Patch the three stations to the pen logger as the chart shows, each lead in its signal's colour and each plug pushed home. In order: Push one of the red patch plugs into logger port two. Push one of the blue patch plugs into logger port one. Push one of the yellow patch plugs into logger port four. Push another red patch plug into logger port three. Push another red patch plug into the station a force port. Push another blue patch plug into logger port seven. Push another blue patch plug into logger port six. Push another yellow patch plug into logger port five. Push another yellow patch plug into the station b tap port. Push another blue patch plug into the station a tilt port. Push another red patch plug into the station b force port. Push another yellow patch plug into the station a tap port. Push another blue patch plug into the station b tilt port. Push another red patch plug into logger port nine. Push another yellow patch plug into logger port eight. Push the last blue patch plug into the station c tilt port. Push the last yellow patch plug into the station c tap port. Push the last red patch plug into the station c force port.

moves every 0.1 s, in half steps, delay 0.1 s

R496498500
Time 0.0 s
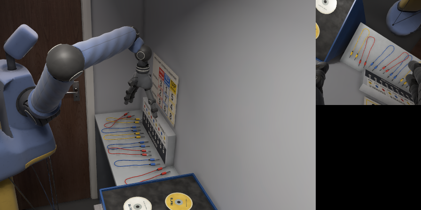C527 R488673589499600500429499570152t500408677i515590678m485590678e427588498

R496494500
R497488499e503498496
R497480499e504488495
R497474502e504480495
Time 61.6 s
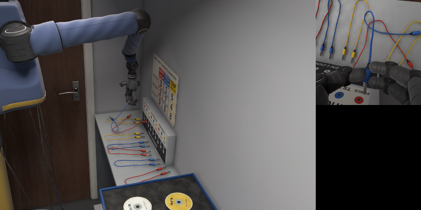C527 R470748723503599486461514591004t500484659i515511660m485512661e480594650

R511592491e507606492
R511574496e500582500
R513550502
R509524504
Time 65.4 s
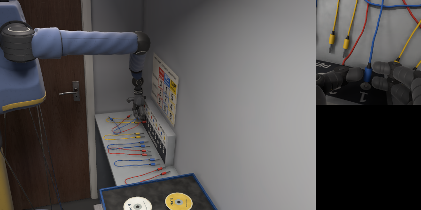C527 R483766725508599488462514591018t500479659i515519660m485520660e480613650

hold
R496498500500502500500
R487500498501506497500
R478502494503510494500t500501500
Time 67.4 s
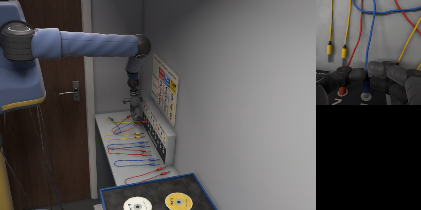C527 R478767724511599489470514594003t500484658i515505660m485514660e481616647

Rt500505498i500499498m500497499
R501496502
R506496503i500499499e500518496
R512496505t500503499e502526492
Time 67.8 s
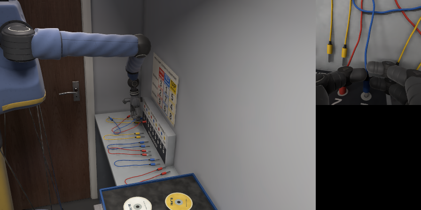C527 R478767724511599489470514594001t500486658i515506659m485513660e481617647

R514498504e501524493
R515498506e498518497
R517498506
R517500506
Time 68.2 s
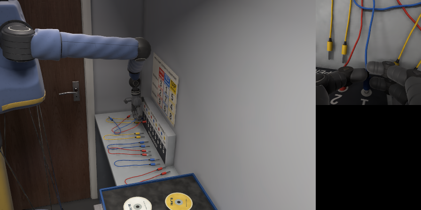C527 R480767725511599489470514594000t500487658i515506659m485513660e481620645

R523498508
R520498507
hold
R506498503
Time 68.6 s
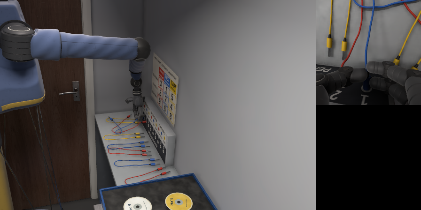C527 R482767725511599489470514594000t500487658i515506659m485513660e481620646

R501498502
R496498500
R492498498
R490498499t500501500i500500499
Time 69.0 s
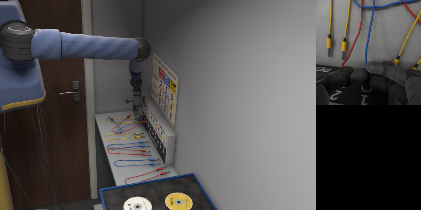C527 R482767725511599489471514595000t500487658i515506659m485513660e481620645

Rt500497501i500506501m500502500
Rt500493501i500512501m500506500
Rt500492501i500513501m500507500
R497498499t500494500m500506500
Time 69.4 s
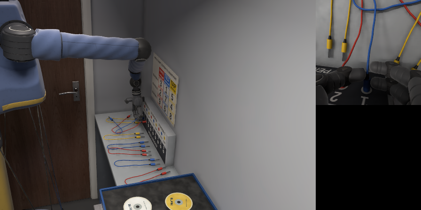C527 R481767725511599489470514594016t500480659i515518660m485519660e481620645

Rt500497500
hold
hold
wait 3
R491480500
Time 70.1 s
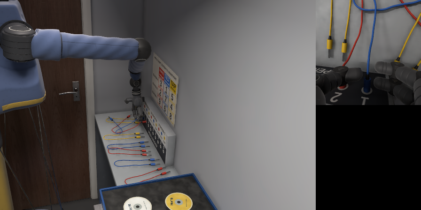C527 R481767725511599489470514594020t500478659i515520660m485521660e482620645

R487462493
R494456476504500503500
R502466453508502507500
R508480427512506505500e543486401
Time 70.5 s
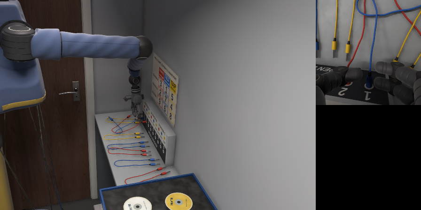C527 R480760721510599491470512595020t500478659i515520660m485521660e487615635

R508498407514510501500e543494383
R504508404513514499500e535508382
R500510413510514497500e525508401
R496510436505508497500
